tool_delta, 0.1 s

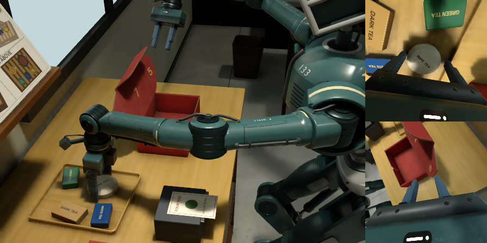R -89 624 1356, -27 79 -55, -88 3 47, 42. L -246 817 900, -6 100 1, 19 1 98, 98. Base. Camera 1644, -2 57 82, 100 3 0

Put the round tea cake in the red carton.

R500500500 L500500505500500500500 B500500500
